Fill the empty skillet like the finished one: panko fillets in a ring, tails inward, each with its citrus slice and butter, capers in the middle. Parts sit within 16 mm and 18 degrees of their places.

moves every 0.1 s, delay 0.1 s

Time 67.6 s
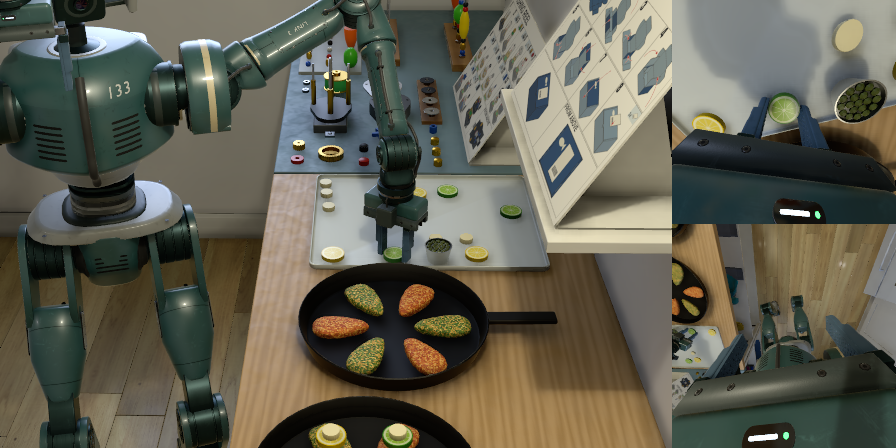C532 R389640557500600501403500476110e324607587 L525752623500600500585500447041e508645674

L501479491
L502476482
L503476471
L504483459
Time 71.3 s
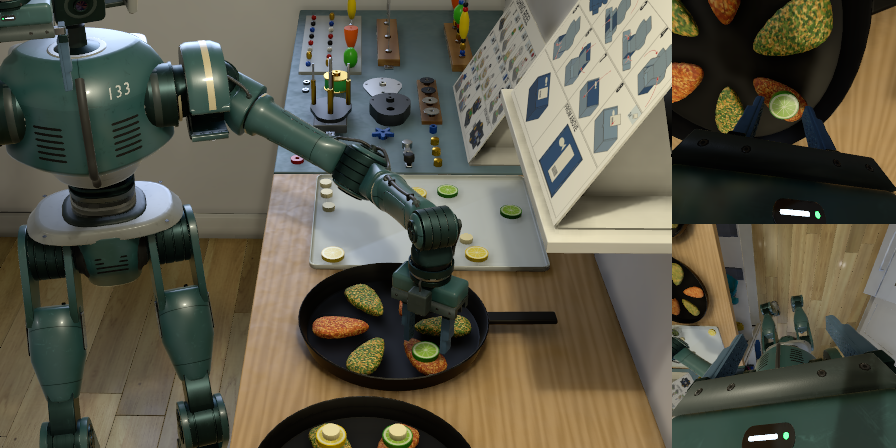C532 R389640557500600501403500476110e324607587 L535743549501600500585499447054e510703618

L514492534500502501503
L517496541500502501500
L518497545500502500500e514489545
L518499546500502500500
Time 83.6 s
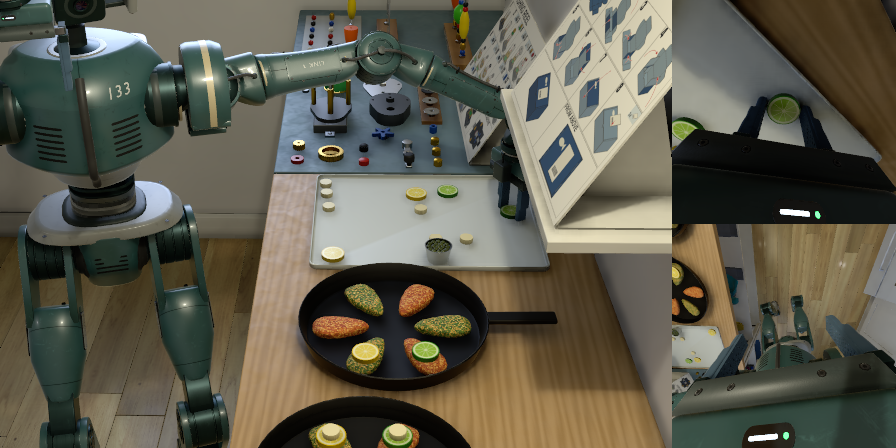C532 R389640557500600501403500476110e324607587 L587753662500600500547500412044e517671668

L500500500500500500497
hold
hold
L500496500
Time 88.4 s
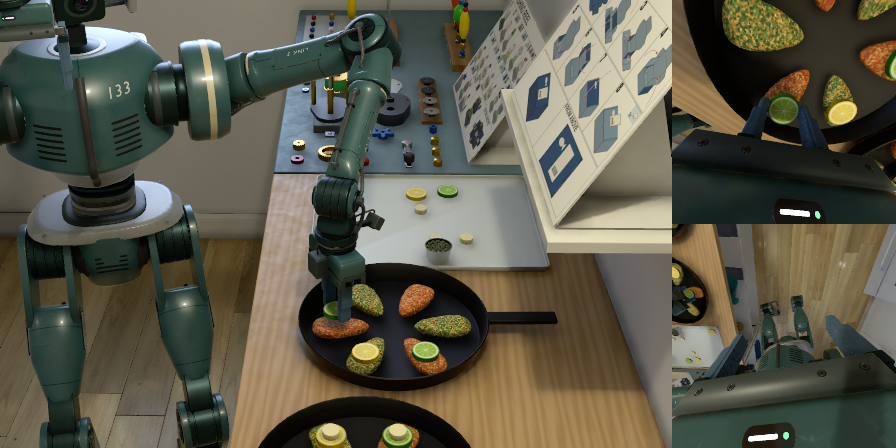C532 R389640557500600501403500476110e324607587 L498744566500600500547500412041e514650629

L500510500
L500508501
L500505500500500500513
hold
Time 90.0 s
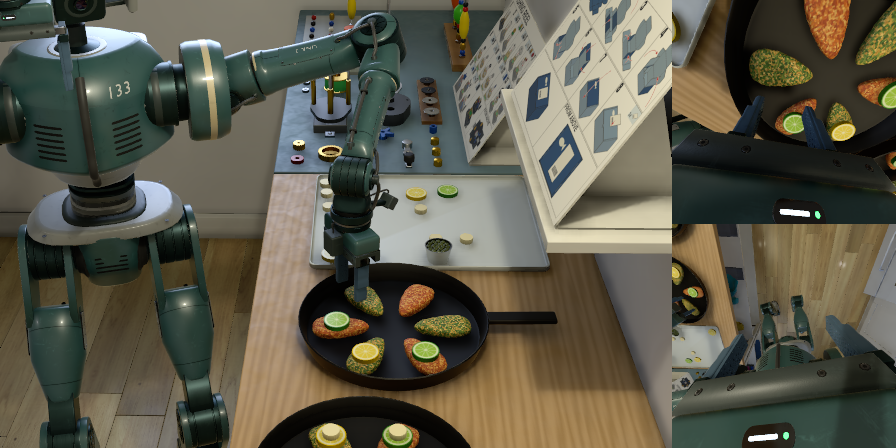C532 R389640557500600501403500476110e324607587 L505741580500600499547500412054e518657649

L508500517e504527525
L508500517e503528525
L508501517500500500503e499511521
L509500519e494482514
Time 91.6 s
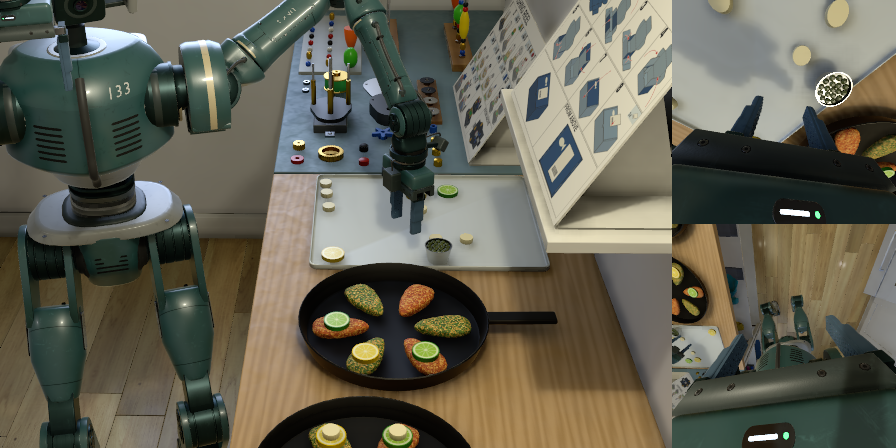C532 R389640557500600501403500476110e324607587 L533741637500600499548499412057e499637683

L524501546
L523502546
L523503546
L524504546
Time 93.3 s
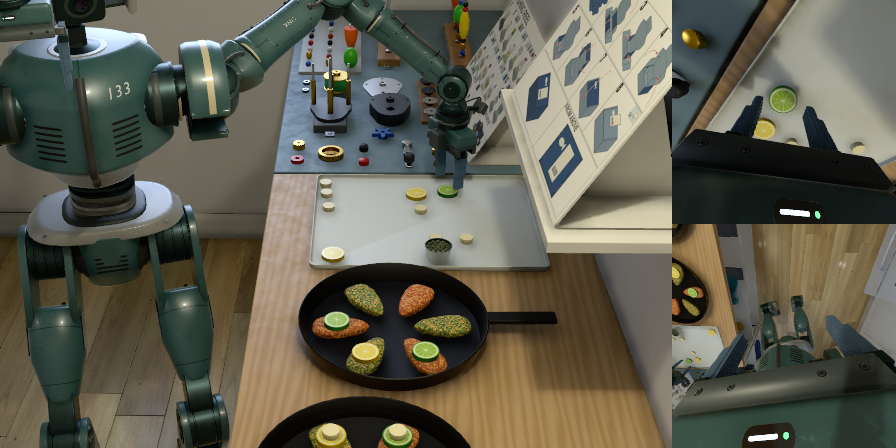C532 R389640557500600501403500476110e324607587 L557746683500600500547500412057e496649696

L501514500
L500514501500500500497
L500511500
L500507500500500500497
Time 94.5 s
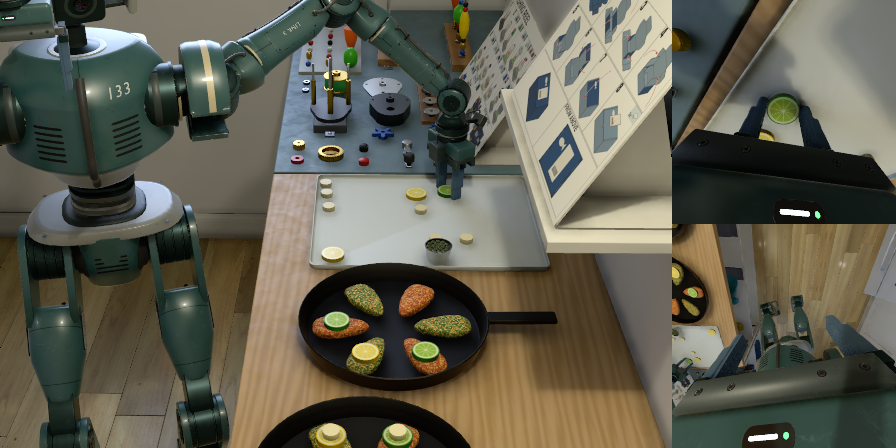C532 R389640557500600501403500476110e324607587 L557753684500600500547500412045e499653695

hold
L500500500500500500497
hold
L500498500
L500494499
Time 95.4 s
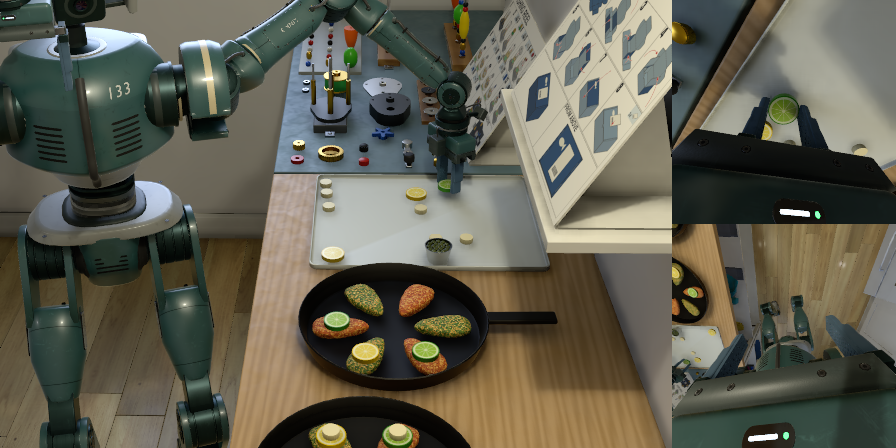C532 R389640557500600501403500476110e324607587 L556747680500600500547500412040e497649695

L490488461
L488489453
L488490451
L487493449
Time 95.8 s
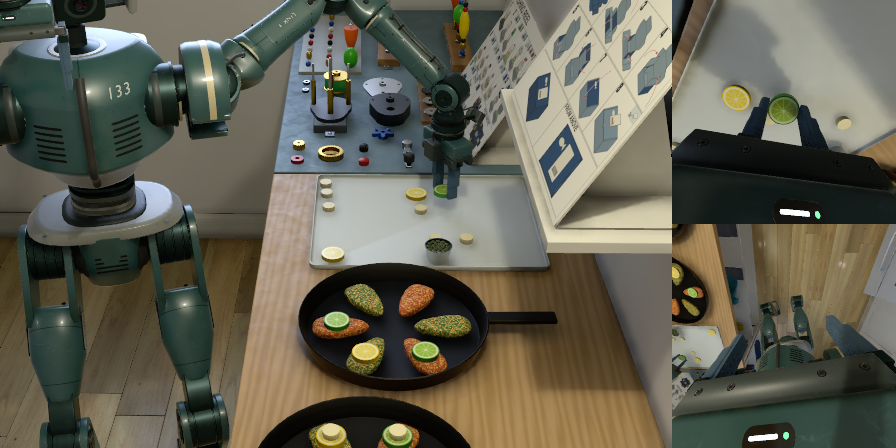C532 R389640557499600501403500476110e324607587 L552743664501600500547500412040e497645692

L487495448
L487496448
L487496449
L487497449
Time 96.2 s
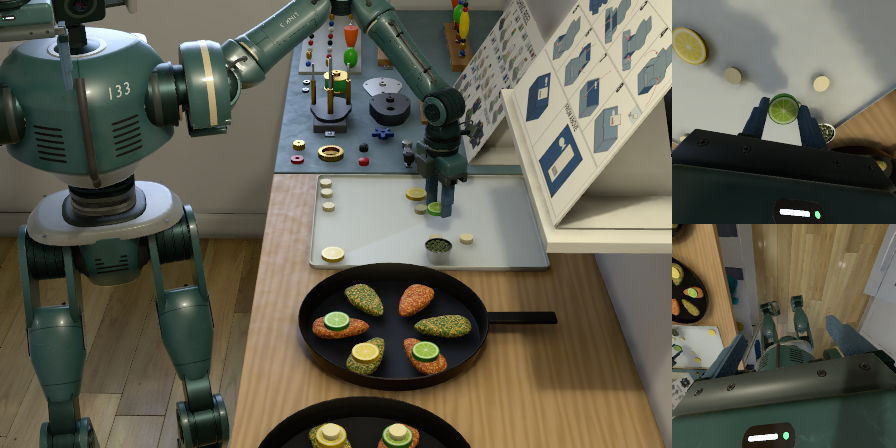C532 R389640557499600500403500476110e324607587 L547740639500600500547500412040e503643683

L487499449
L488499448
L487499448
L487499449
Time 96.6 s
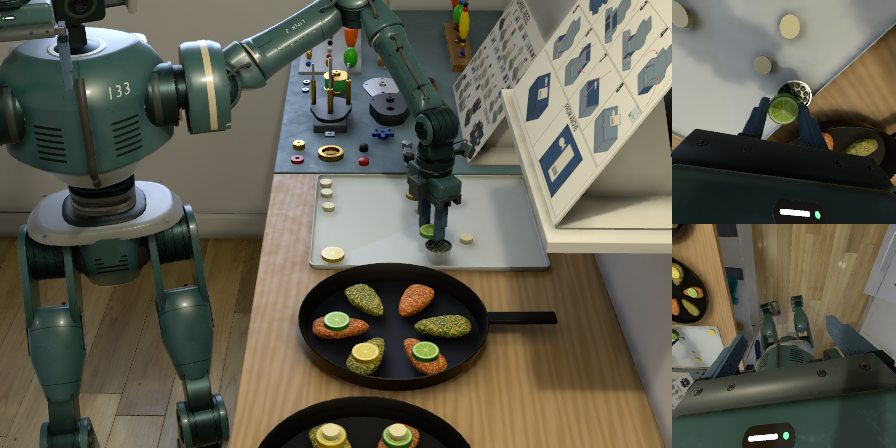C532 R389640557499600500403500476110e324607587 L541740618500600500547500412040e509648675

L487501449
L488502448
L489504453
L491506462499499500500
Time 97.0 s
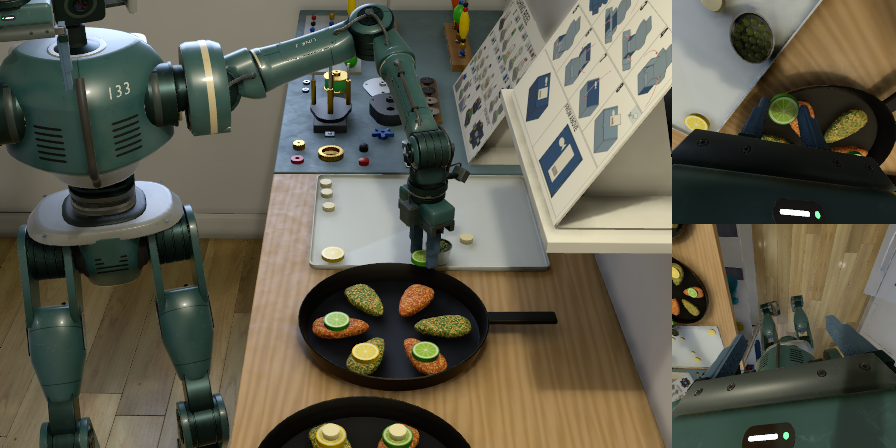C532 R389640557500600501403500476110e324607587 L536741597500600501547500412040e517663665

L493507472
L496505482
L498503490500500500500
hold
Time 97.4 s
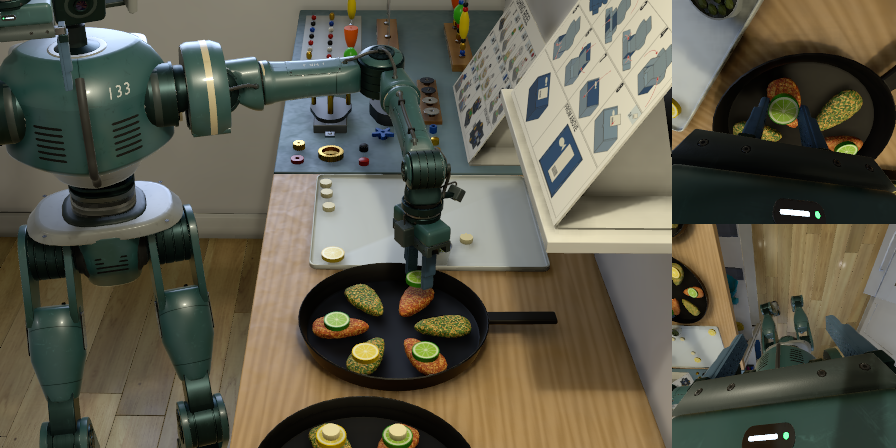C532 R389640557500600501403500476110e324607587 L534743588500600500547500412040e519677661

hold
hold
L499500500
hold
L500504500
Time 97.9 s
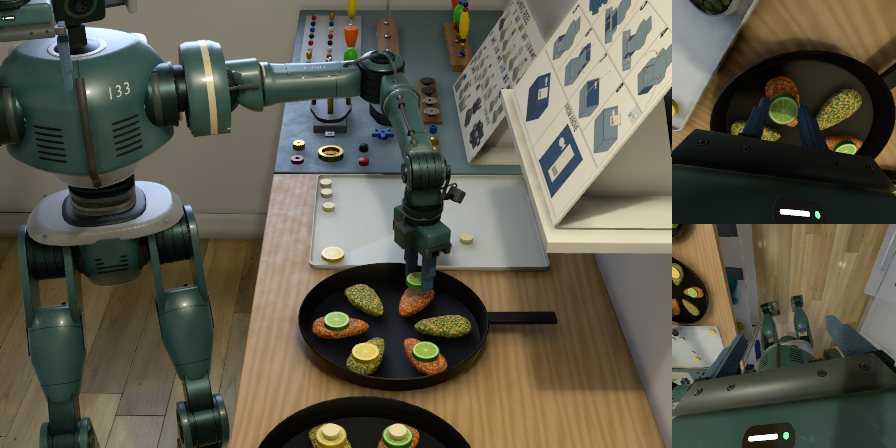C532 R389640557500600501403500476110e324607587 L534743588500600500547500412040e520678661

L500507500
L500510500
L500510500
L500509500
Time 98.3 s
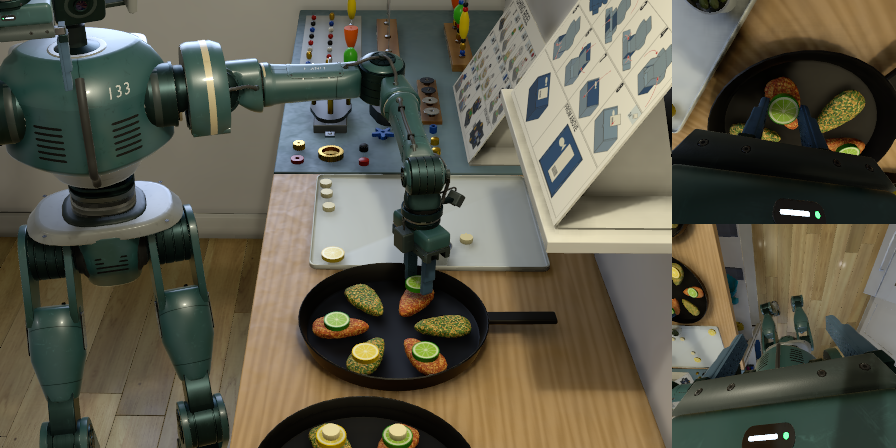C532 R389640557500600501403500476110e324607587 L534746588500600500547500412040e520679660

L500505500500500500514
L500502500
hold
hold
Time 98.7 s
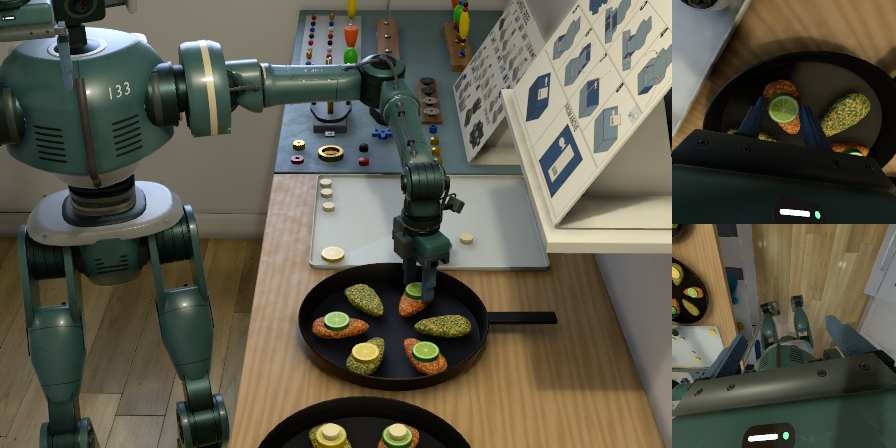C532 R389640557500600501403500476110e324607587 L534748588500600500547500412054e520680660

hold
L500496500
L500491500
L500486500
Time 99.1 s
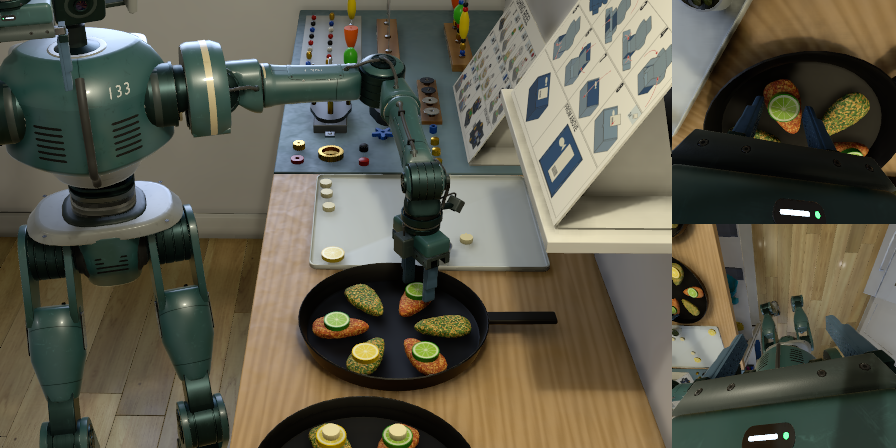C532 R389640557500600501403500476110e324607587 L534747588500600500547500412054e520679660

L500484500
L500483500
L500483500
L500485500
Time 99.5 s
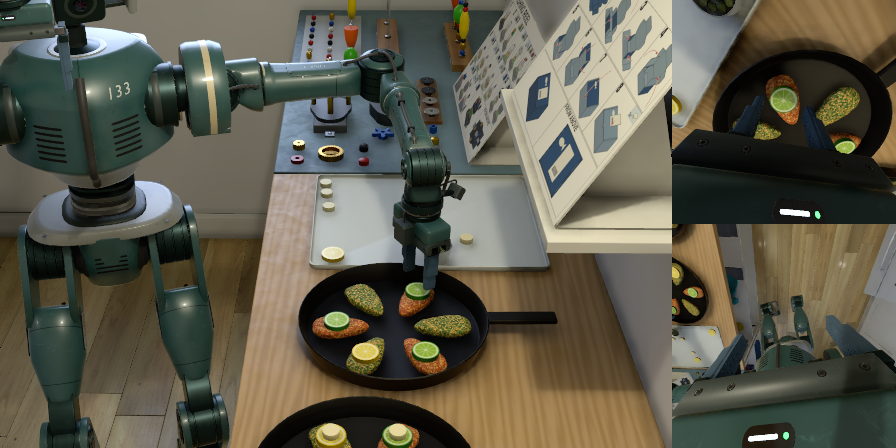C532 R389640557500600501403500476110e324607587 L534740588500600500547500412054e519676661

L500489500
L500494500
L500498500
hold
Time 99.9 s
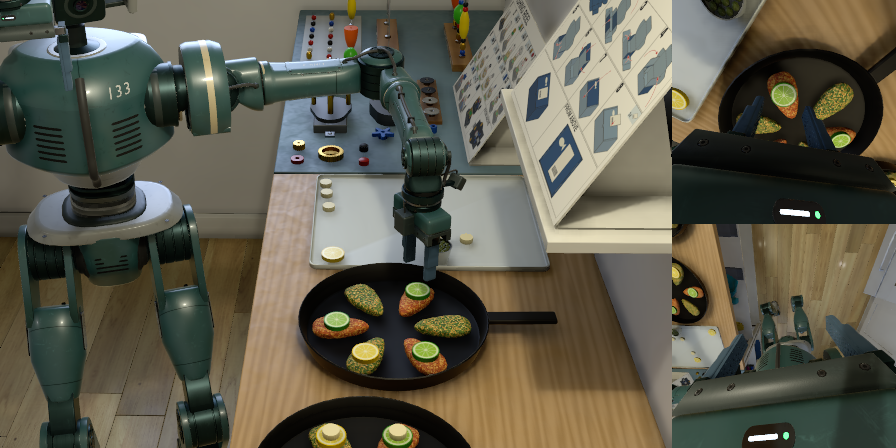C532 R389640557500600501403500476110e324607587 L534736588500600500547500412054e519676661

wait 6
B501499503
B504497512
B509495526
B514492540
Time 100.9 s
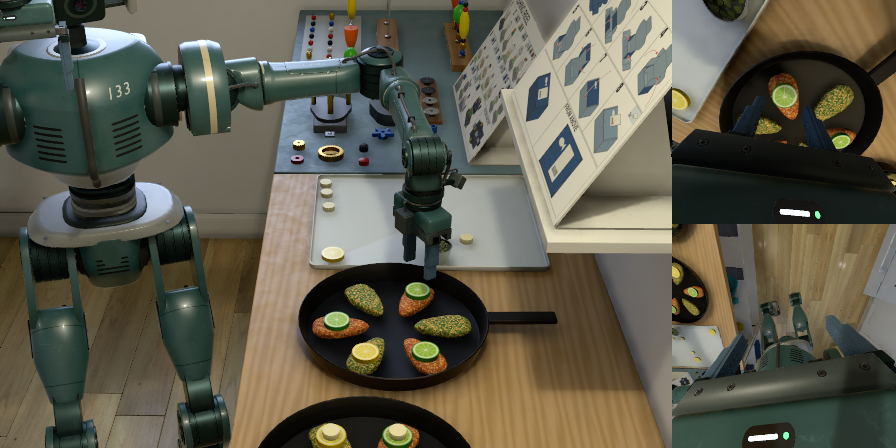C532 R390639557500600500403500474110e324607586 L534736589500600500549500413054e519676662

L500501499 B518490552
B521488562
B524487569
B526485575
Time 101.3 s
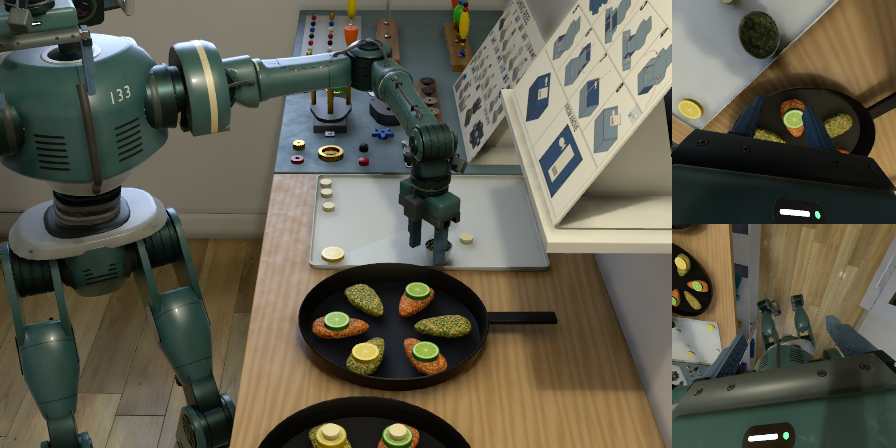C532 R402640550499600500409500459110e335607564 L539737606500600500562500422054e511676677

L500500500 B527485576
B527485577
B526486574
B524487569
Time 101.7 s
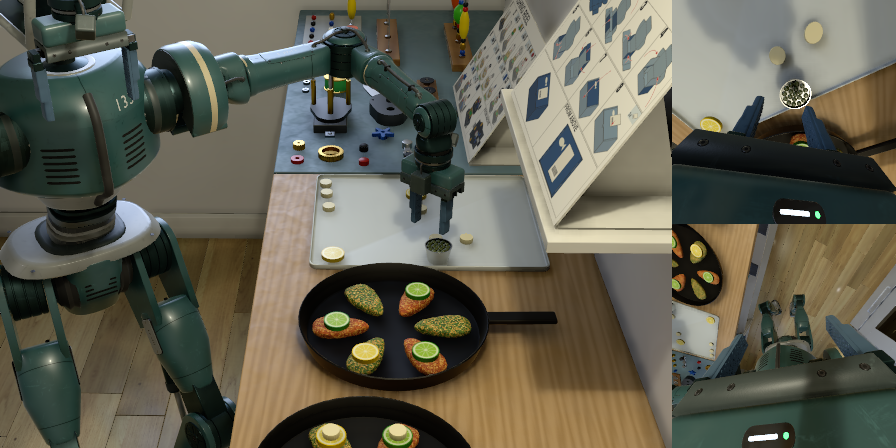C532 R418640544499600500419500442110e347607548 L542736625500600500577500436054e501676689

B521489561
B518490552
B513492539
B508495526
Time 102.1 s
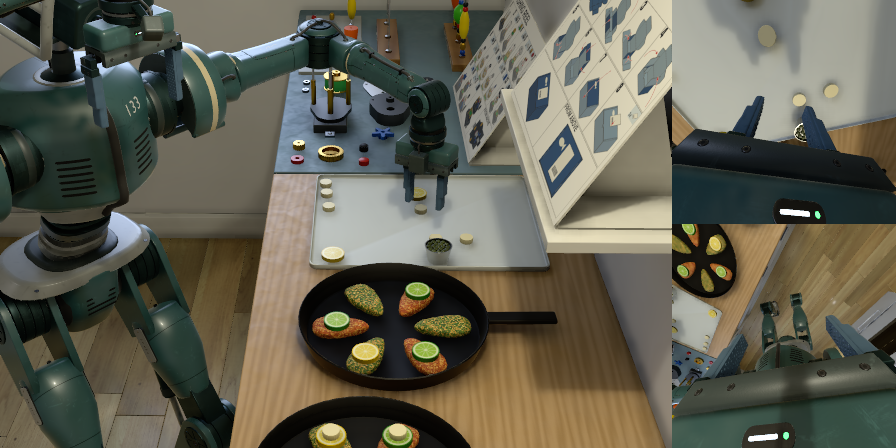C532 R435640541499600500432500427110e366607530 L540737646500600500588500452054e487676700

B504498512
hold
hold
hold
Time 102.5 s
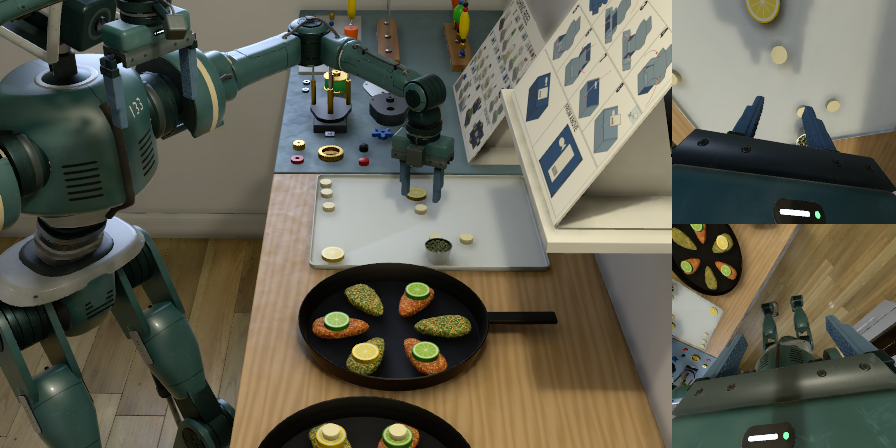C532 R438640541499600500434500424110e368607529 L539737650500600500589500455054e485676701

hold
hold
L496501498500502500500
L491502495500503500500
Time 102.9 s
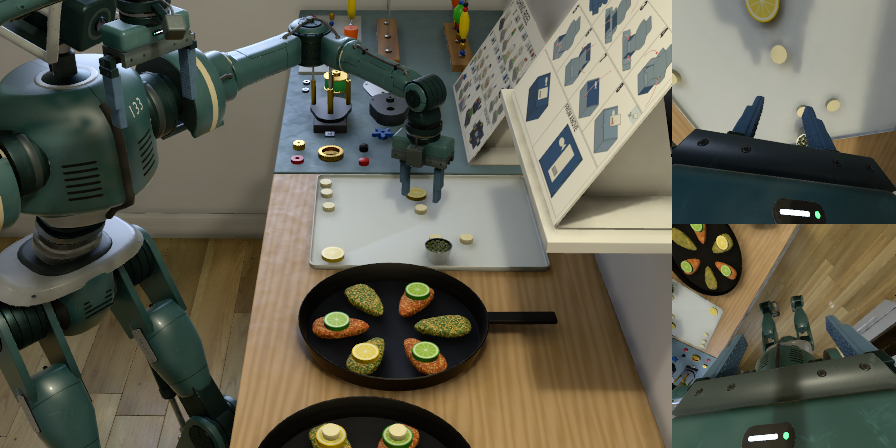C532 R438640541499600500434500425110e368607529 L539737649500600500589500454054e485675702

L485503492500505500500
L480504489500506500500
L474506485500507500500
L469507482500507500500
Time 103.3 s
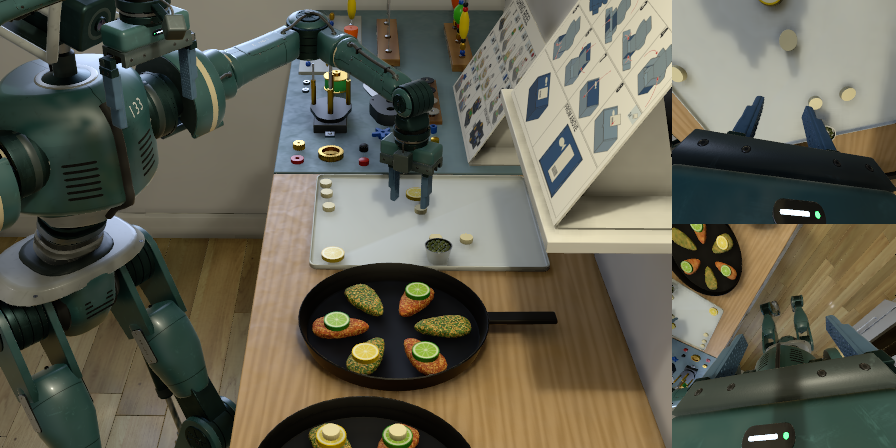C532 R438640541499600500434500425110e368607529 L531739645500600500585500447054e484672702

L466508481500507500500
L465508481500506501500
L466508480500506501500
L467507480500507500500
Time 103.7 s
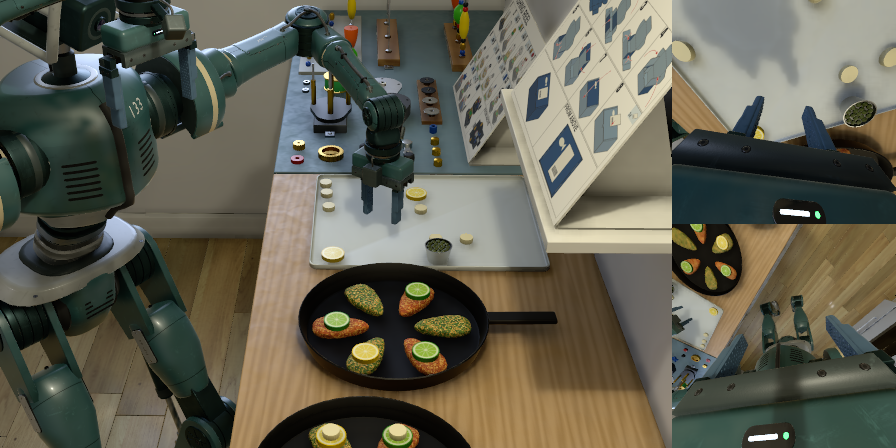C532 R438640541499600500434500425110e368607529 L516742636500600500579500439054e484672702

L466507481500507500500
L466507481499507500500
L468507482499506500500
L472507484500506500500
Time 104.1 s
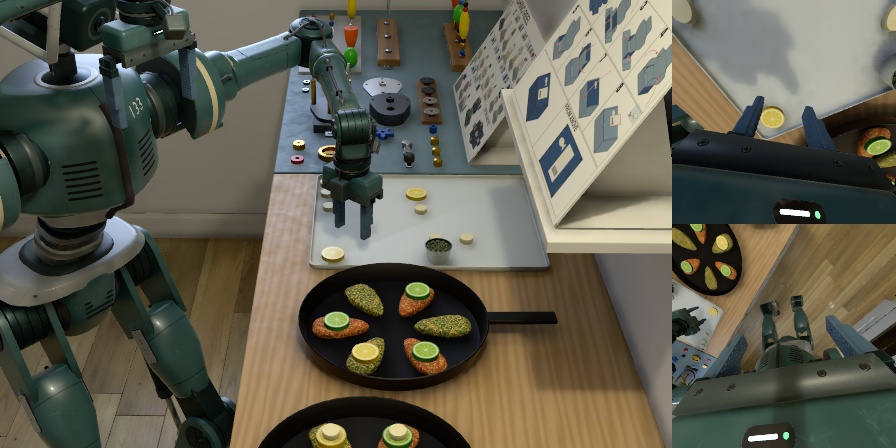C532 R438640541499600500434500425110e368607529 L502745628501600500573499432054e486678701

L479505488500505501500
L488503493500504501500
L495501497500503500500
L498500499
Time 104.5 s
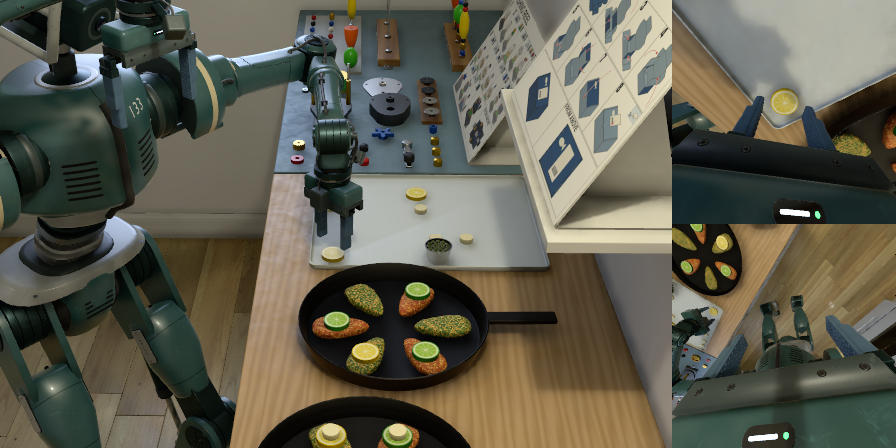C532 R438640541499600500434500425110e368607529 L496746625500600500569500427054e487684699

hold
hold
L502506500
L503512500
L503516500
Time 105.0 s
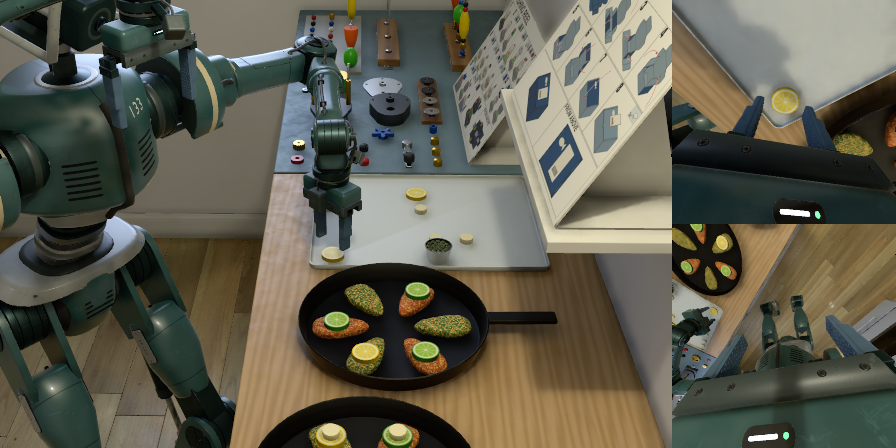C532 R438640541499600500434500425110e368607529 L496747625500600500568500427054e487685699

L502515500500500500497
L500512500
L500507500500500500497
hold
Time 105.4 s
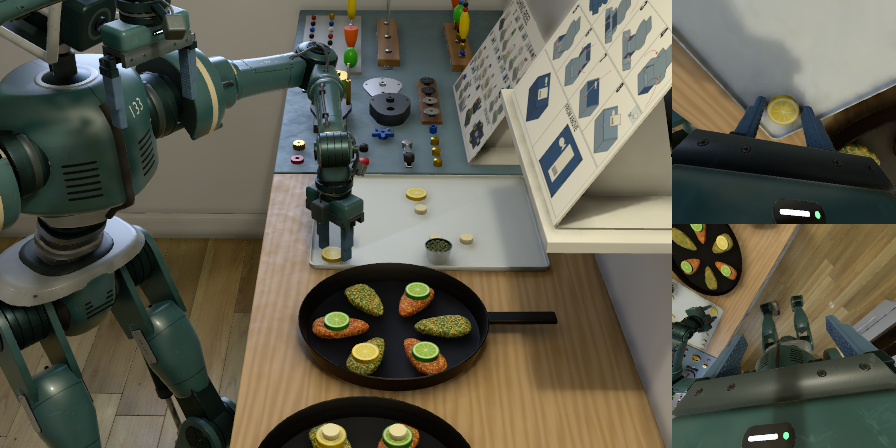C532 R438640541499600500434500425110e368607529 L497753625500600500568500427048e487688699

hold
L500500500500500500497
hold
L500500500500500500497
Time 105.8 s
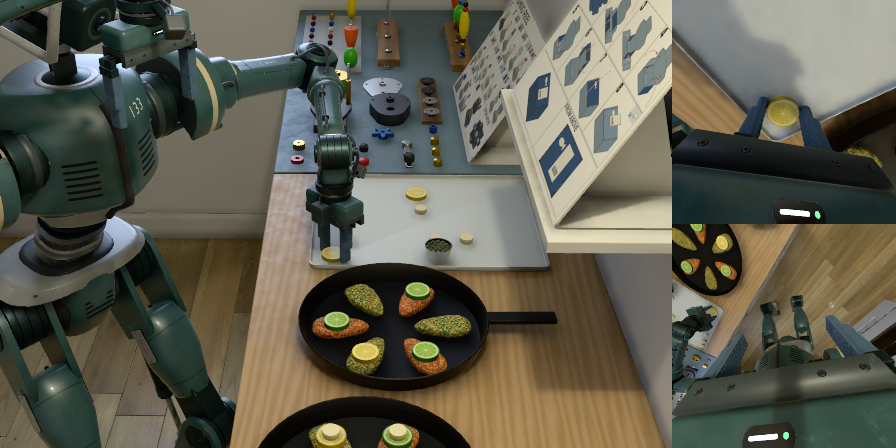C532 R438640541499600500434500425110e368607529 L497754625500600500568500427045e487689699

hold
L500499500500500500497
L500496500
L501491499
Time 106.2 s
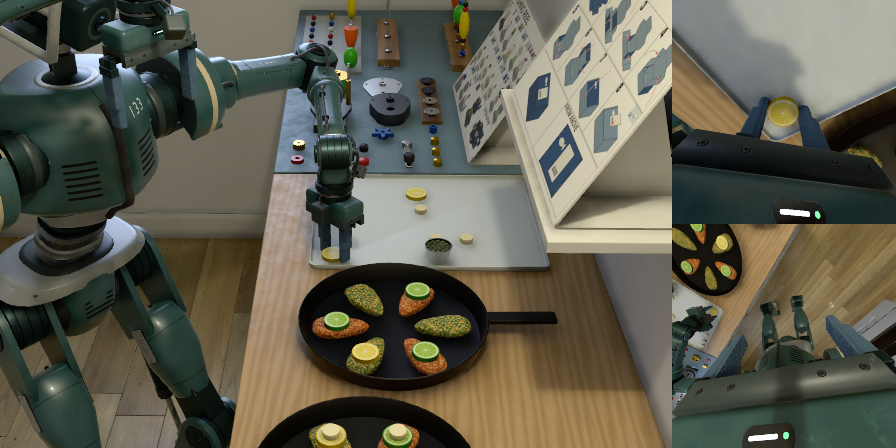C532 R438640541499600500434500425110e368607529 L497753625500600500568500427042e487688699

L503484497
L506479493500500500497
L512477485500500500496
L519477477500500500508
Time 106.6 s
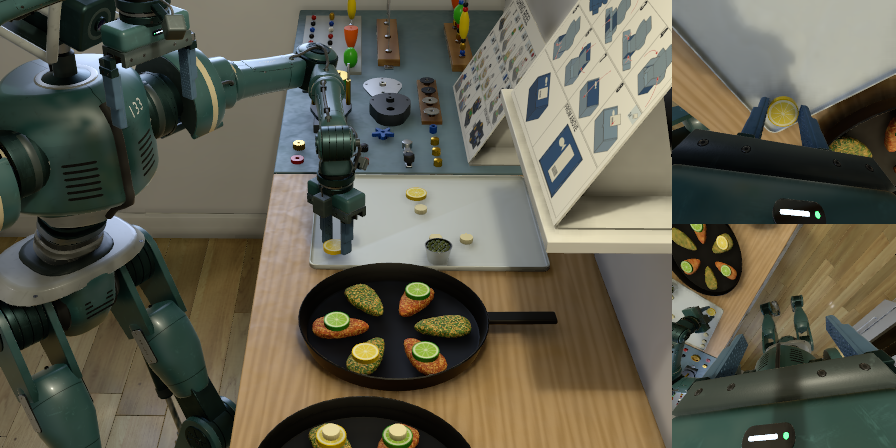C532 R438640541499600500434500425110e368607529 L499746623500600500568500427041e489692696

L527484469
L532491463e521526453
L535496458e522512452
L536498458e521500454
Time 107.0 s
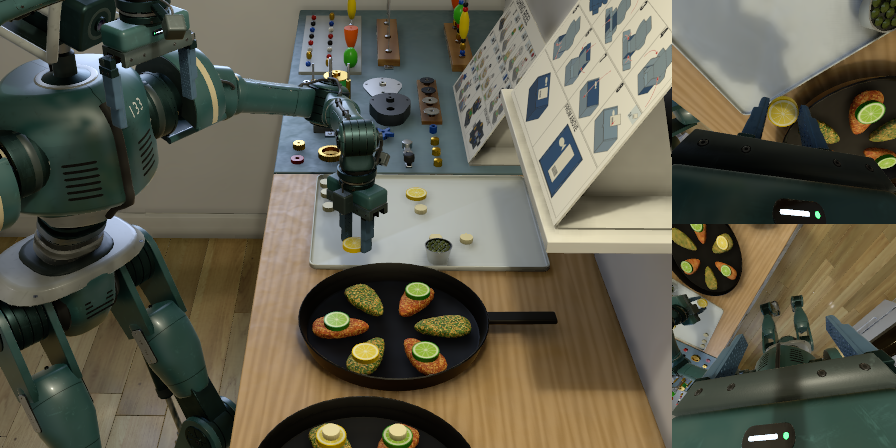C532 R438640541499600500434500425110e368607529 L511740609500600500568500427041e497703678

L536500458e518497454
L536500459
L536501459
L535504459
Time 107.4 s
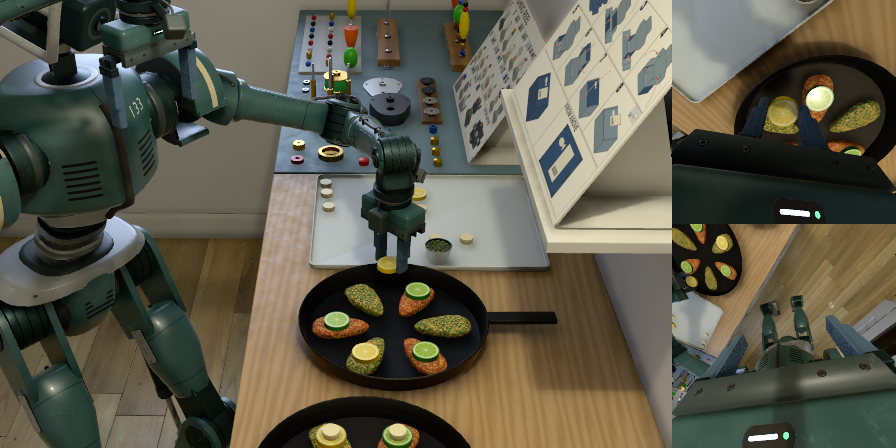C532 R438640541499600500434500425110e368607529 L524740594500600500568501427041e502703663

L535505459
L535506460
L531506466
L525506473
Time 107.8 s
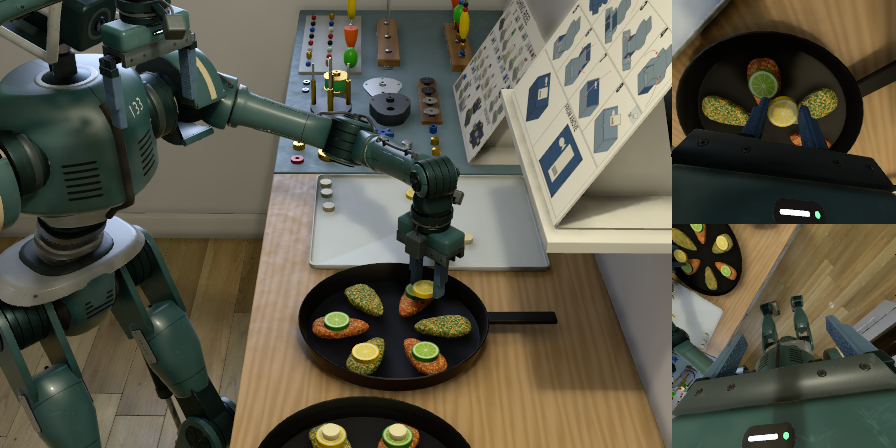C532 R438640541499600500434500425110e368607529 L540742575500600500568501427041e504701636

L517505482
L510504489
L505503496500500500500
hold
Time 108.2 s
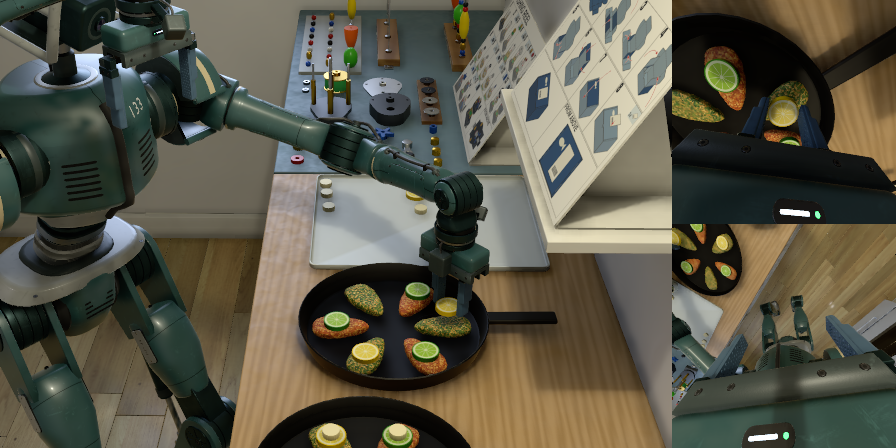C532 R438640541499600500434500425110e368607529 L547743568500600500568500427041e504698628

hold
L500501500
hold
L500504500
L500508500
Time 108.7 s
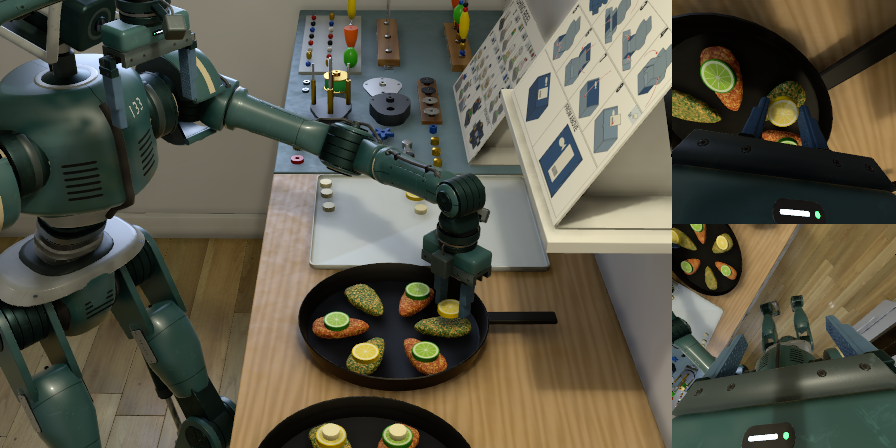C532 R438640541499600500434500425110e368607529 L547743568500600500568500427041e503698628

L500510500
L500510500
L500508500
L500506500500500500513
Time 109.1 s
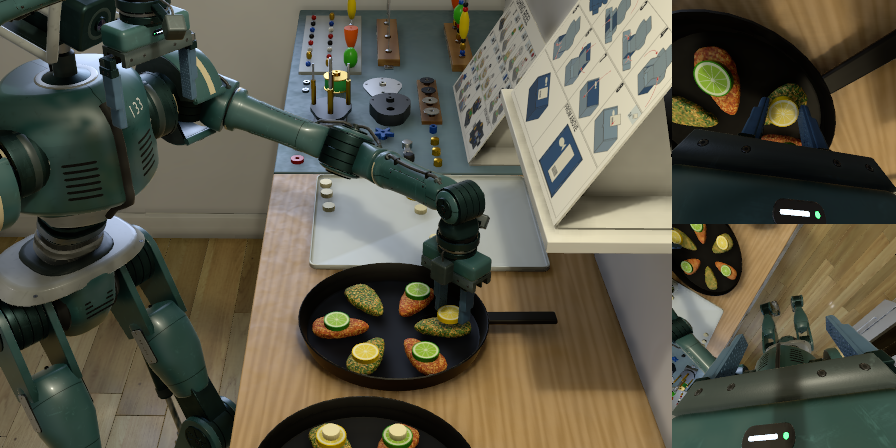C532 R438640541499600500434500425110e368607529 L547747568500600500568500427041e503700628

hold
hold
hold
L500499500
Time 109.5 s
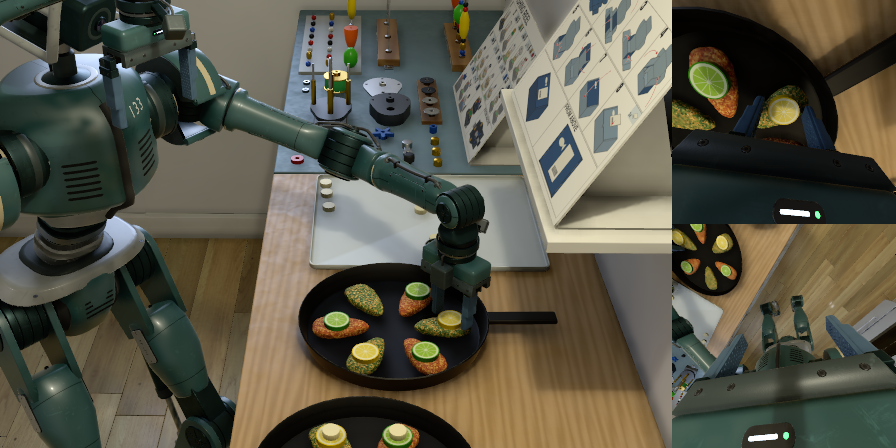C532 R438640541499600500434500425110e368607529 L547749568500600500568500427054e503700628

L500495500
L500491501
L500486507
L500484515
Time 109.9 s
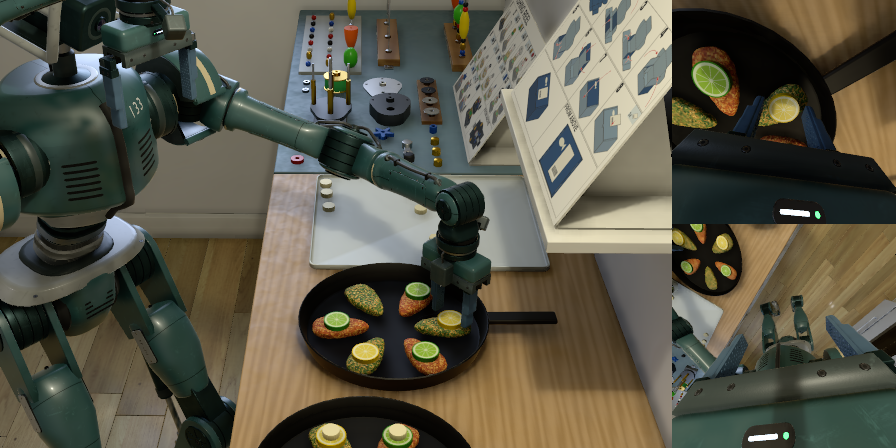C532 R438640541499600500434500425110e368607529 L547746568500600500568500427054e503699629

L499487527e506498530
L498492537500500500503
L498497547
L498499551
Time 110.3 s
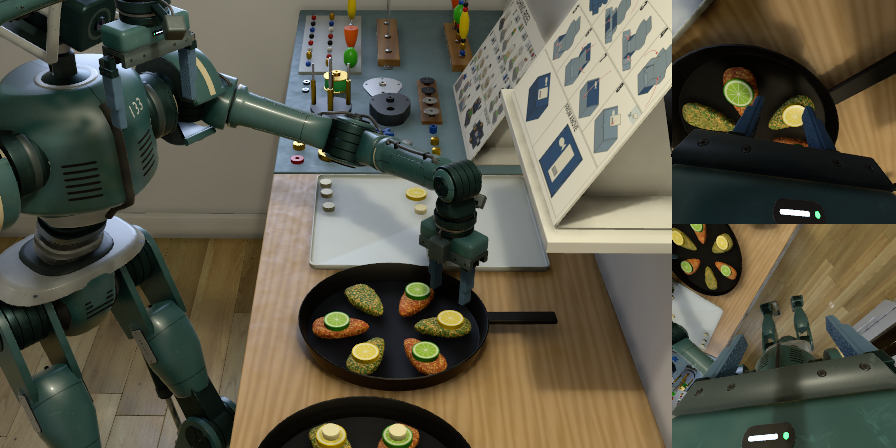C532 R438640541499600500434500425110e368607529 L546741581500600500568500427057e505700645

L498500554
L497500555
L497500554
L498500554
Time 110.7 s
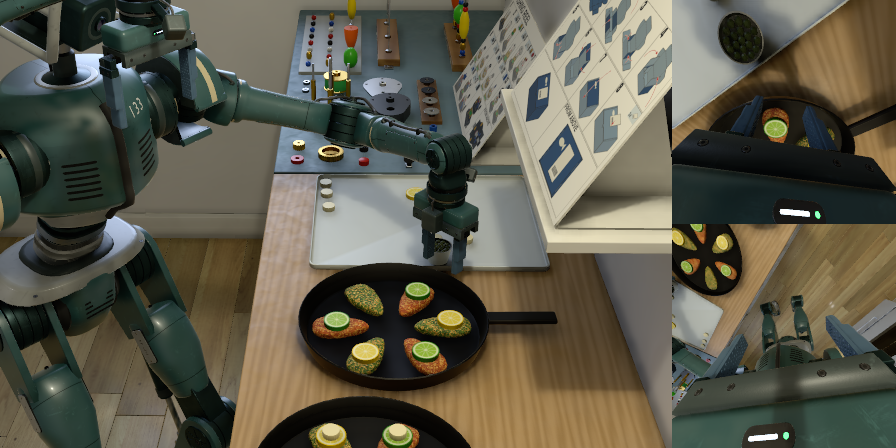C532 R438640541499600500434500425110e368607529 L545741603500600500568500427057e502700666

L498500554
L498501555
L498501555
L498501555
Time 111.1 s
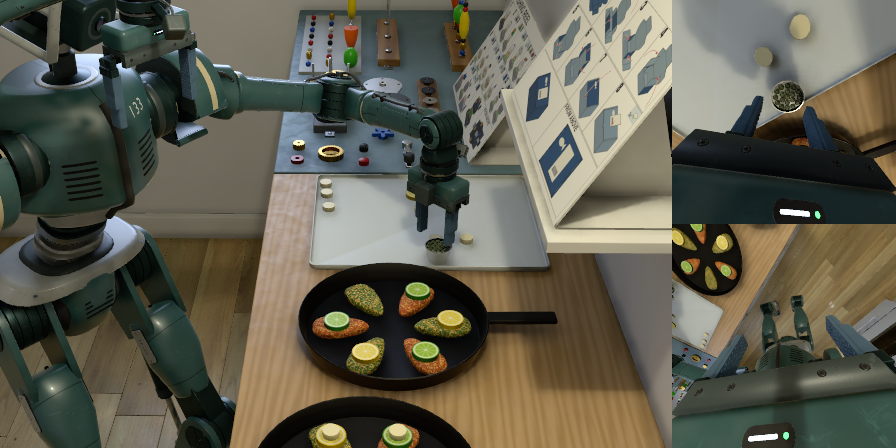C532 R438640541499600500434500425110e368607529 L544741623500600500568500427057e498696681

L497501554
L497501554
L498503554
L498505554
